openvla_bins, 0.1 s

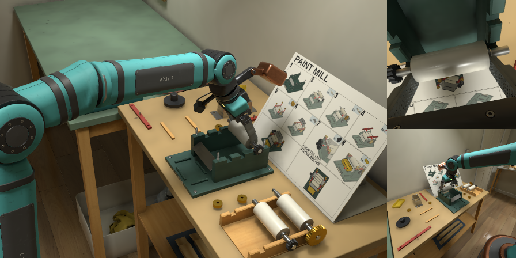R 139 -6 1340, 37 67 65, -43 -50 76, 100. Camera 844, 1 -84 -55

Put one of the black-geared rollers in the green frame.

128 131 129 128 128 128 208
